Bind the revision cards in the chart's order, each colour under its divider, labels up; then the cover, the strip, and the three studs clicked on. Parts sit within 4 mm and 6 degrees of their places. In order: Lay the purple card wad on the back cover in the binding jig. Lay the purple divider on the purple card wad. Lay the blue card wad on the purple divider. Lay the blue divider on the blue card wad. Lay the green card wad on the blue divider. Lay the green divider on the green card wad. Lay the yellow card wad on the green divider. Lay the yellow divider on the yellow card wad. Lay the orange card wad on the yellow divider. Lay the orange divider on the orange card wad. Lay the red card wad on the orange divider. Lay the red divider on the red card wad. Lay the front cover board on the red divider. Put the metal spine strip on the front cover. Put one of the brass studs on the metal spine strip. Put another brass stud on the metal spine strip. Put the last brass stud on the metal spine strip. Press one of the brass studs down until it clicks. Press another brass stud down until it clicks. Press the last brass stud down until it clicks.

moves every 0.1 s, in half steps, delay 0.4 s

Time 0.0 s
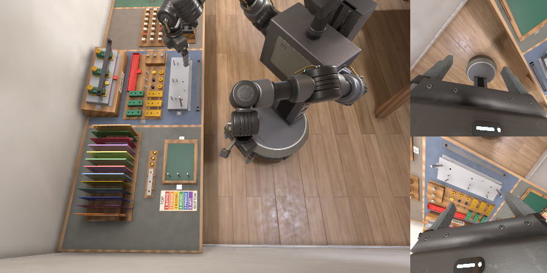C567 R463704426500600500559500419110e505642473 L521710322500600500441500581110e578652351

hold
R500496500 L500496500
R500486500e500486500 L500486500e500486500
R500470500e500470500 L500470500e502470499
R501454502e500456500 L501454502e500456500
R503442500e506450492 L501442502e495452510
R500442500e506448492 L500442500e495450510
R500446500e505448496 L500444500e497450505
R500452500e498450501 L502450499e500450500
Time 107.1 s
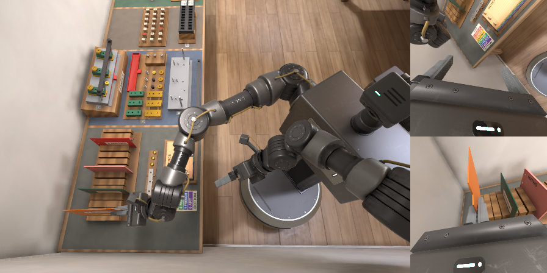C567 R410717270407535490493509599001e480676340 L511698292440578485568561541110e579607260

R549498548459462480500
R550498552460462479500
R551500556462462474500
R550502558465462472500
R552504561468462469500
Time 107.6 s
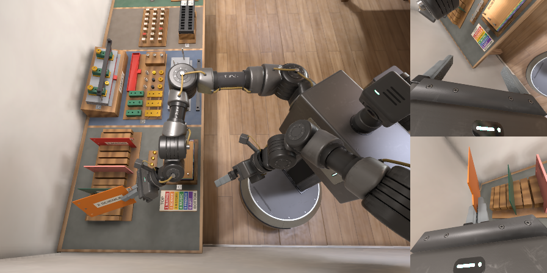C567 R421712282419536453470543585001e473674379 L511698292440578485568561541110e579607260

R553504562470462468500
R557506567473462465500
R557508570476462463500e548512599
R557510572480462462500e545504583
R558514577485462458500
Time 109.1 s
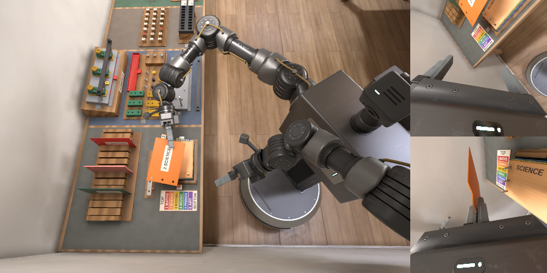C567 R460724333521532407495595532001e498685439 L511698292440578485568561541110e579607261

R505516503
hold
hold
hold
R500506500
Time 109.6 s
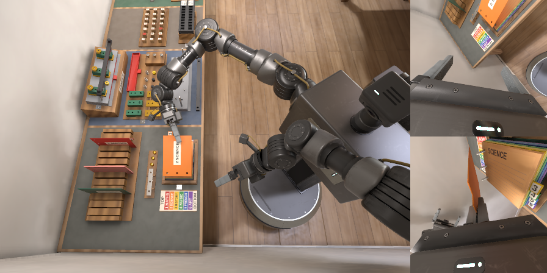C567 R464735340533532411501594534001e496687437 L511698292440578485568561541110e579607261

R499512498
R500522500
R500528500
R500530500
R500526500500500500540
R499516498500500500540
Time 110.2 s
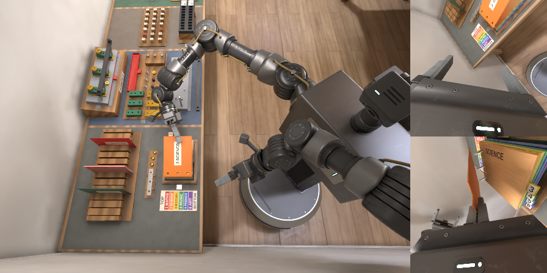C567 R464738339533532411501594534001e496688437 L511698292440578485568561541110e579607261

R502506499500500500540
R502500499501500502540
R503498500501500502540
R500498500500500500540
R500500500500500500530
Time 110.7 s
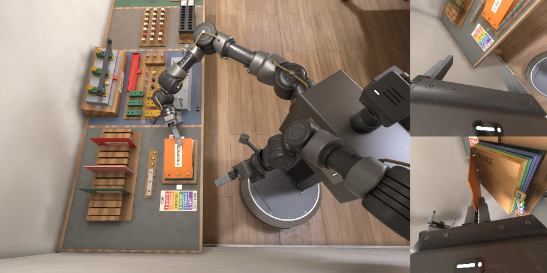C567 R464743339533532411501594534019e495690435 L511698292440578485568561541110e579607261

hold
hold
hold
R501498502
R501498510
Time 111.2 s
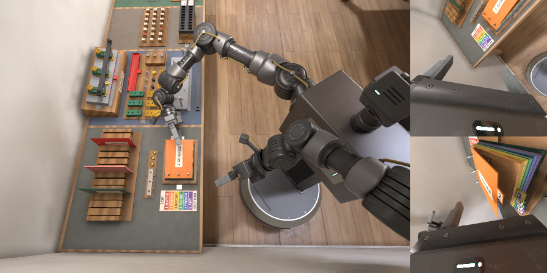C567 R464743340533532411500594534075e495689436 L511698292440578485568561541110e579607261

R500500521
R500500543
R501500562
R502496572
R500490571503502503460
R489468549513510512460
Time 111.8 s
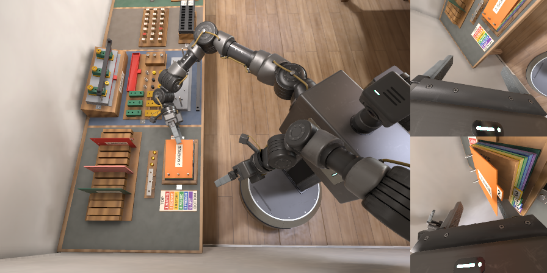C567 R464743343533532411500594534075e496689437 L511698292440578485568561541110e579607261

R477446522522518523460
R465440490529524533460
R454450471531526539460
R441460453531528542500
R432466445529528543500
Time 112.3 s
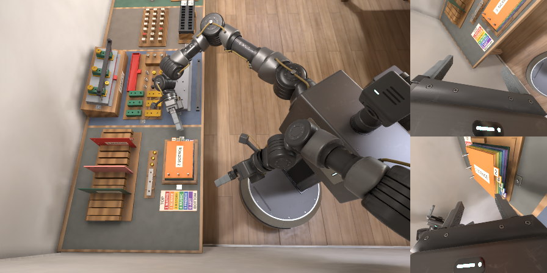C567 R462738357525541412496591541056e504685445 L511698292440578485568561541110e579607261

R424468439527528543500e464476465
R420470434525528544500e454470453
R414472434527530543500
R414478434529530543500
R414480437529530543500
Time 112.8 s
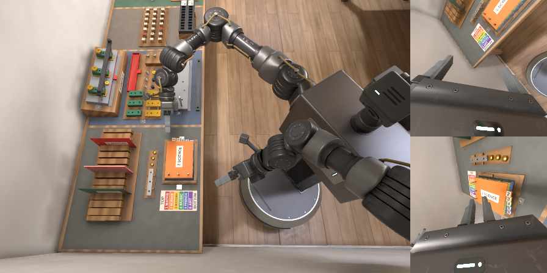C567 R448728347489563424480574564016e502680444 L511698292440578485568561541110e579607261

R415484438529530543500
R418488441530530541500
R421494444530530541500
R426500450531530542500e449474373
R430506455532532544500e458482368
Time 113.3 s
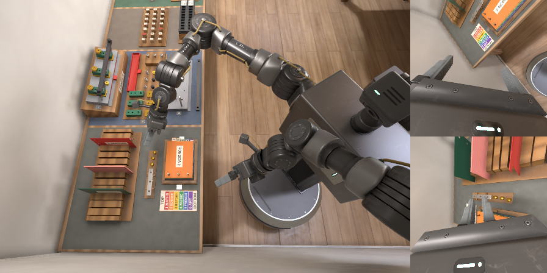C567 R428722332449567446475548584016e488673425 L511698292440578485568561541110e579607261

R434512460531532545500
R440520464529530543500
R446528470525526539500
R451534476525524532500
R461536486517518523500
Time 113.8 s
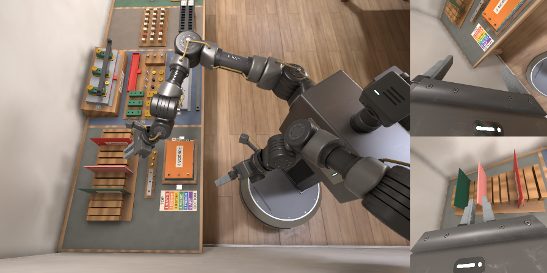C567 R410722320418554479487518597016e476669396 L511698292440578485568561541110e579607261

R477532491510510512500
R489522499
hold
hold
hold
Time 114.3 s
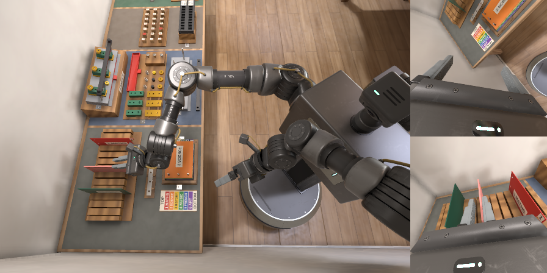C567 R399728315406535501501500600016e473675373 L511698292440578485568561541110e579607261

hold
hold
R500512500
R500524500
R500546500
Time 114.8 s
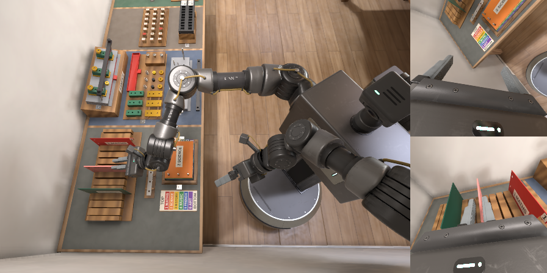C567 R399729315406535501501500600016e473676373 L511698292440578485568561541110e579607261

R500562500
R500568500
R500562500
R501544502
R503528500500500500483
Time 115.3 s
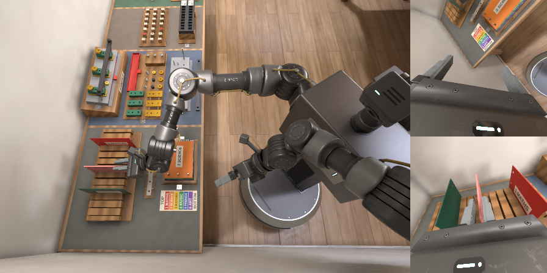C567 R399737315406535501501500600016e473680372 L511698292440578485568561541110e579607261

R502512499
hold
hold
R501498502e502492496
R501484502
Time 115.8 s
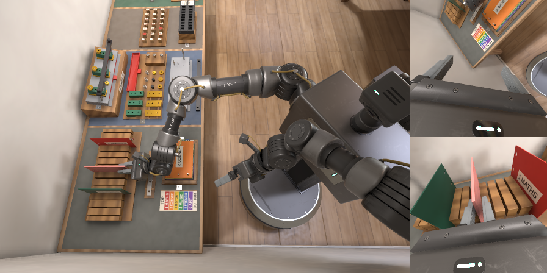C567 R399747315406535501501500600011e473684370 L511698292440578485568561541110e579607261

R504462499
R510424499
R518392500
R526368499
R534362500496498501500
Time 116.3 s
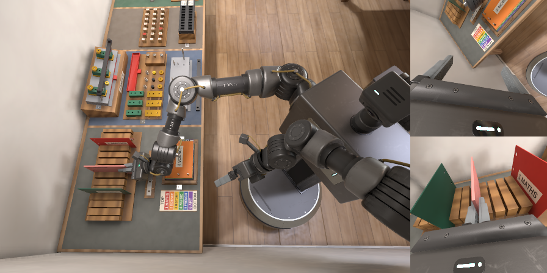C567 R399744315406535501501500600004e473683370 L511698292440578485568561541110e579607261

R544376502484488500500
R552398508472478498500e511452599
R554432511462468493500
R553460513457464490500
R550482512456462485500
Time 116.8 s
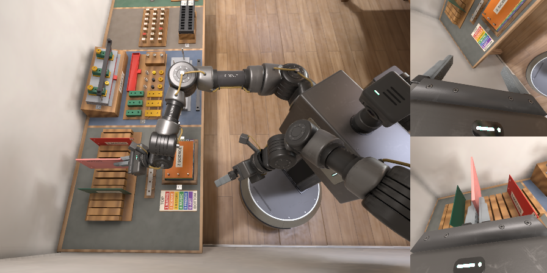C567 R406717314406535497498503600004e473672377 L511698292440578485568561541110e579607261

R549490511454460484500
R550496509456460480500
R553498513458460478500
R553500515459460474500
R553504518462460472500
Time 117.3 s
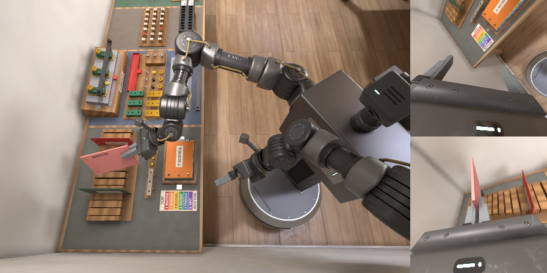C567 R418707317416537460474537589004e480672410 L511698292440578485568561541110e579607260

R551508519467460468500
R552514521470460465500
R552518521475460461500
R555522524478460459500
R553524528482460458500
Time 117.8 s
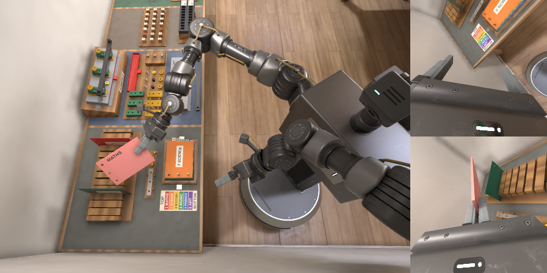C567 R430708321442534426461569562004e492679432 L511698292440578485568561541110e579607260

R553528531485462458500
R554532532491462455500
R556538534494462453500
R556548534499460453500
R554560535503460455500e485504479
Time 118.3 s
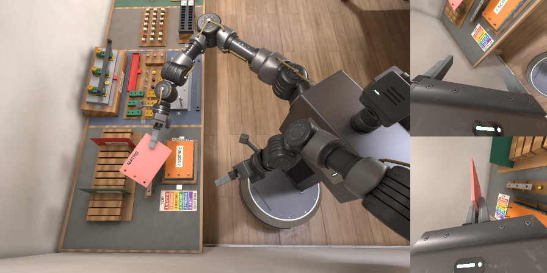C567 R443713327481533407472589537004e498683439 L511698292440578485568561541110e579607261

R546574532507464462500
R535580528508472472500
R524572519507480484500
R513550510503490492500
R505524503
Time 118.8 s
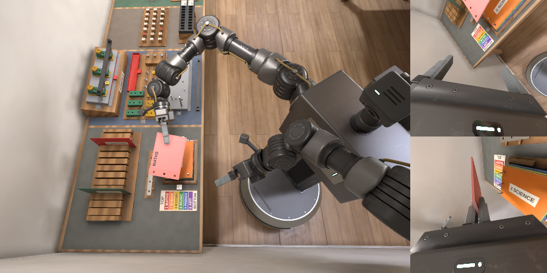C567 R455725335522532408496595532004e496684437 L511698292440578485568561541110e579607261

hold
hold
hold
hold
R500506500
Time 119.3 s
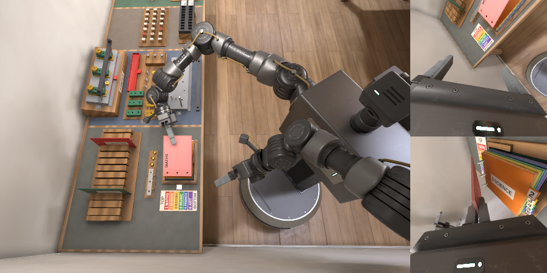C567 R458736338533532411501594534004e493687433 L511698292440578485568561541110e579607261

R500512500
R500520500
R499526498
R502526499
R500526500502500499540
R500514500500500500540
R500506500500500500540
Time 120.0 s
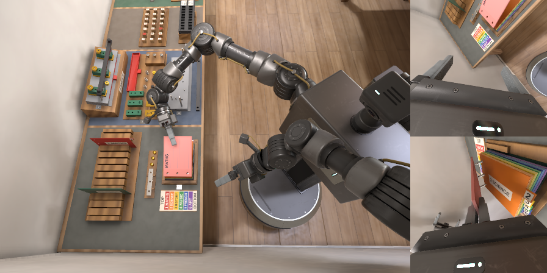C567 R458739338533532411500594534004e492688432 L511698292440578485568561541110e579607261

R502500499501500502540
R502498499501500502540
R500498500500500500533
hold
R500500500
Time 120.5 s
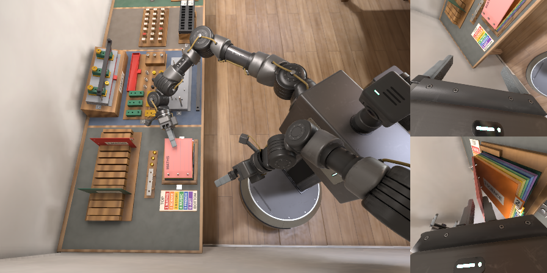C567 R458743338533532411501594534034e492690431 L511698292440578485568561541110e579607261

R501500502
R502500509
R501498520
R500498540
R499496557501500502500
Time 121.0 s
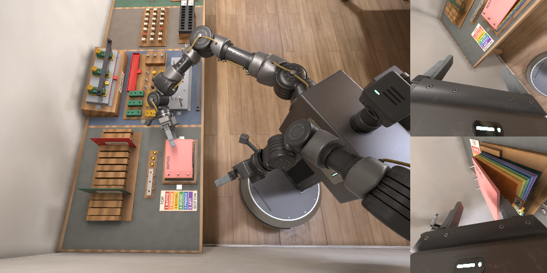C567 R458743338533532411501594534074e492690431 L511698292440578485568561541110e579607261

R497482561502504506500
R492464552506510513460
R479448528509518526460
R464442504513526536460
R451446486514530544460
